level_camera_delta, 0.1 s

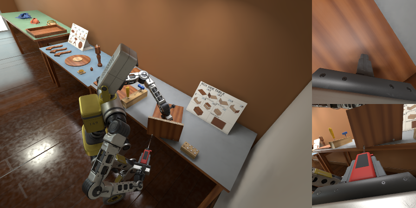R 26 1029 603, 22 0 98, 98 -1 -22, 42. L 201 1008 921, 28 95 15, 47 0 -88, 0. Base. Camera 1780, 6 66 75, 100 -9 0

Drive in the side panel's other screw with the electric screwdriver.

R501500501500500500490 L497520497498501502500 B500500500
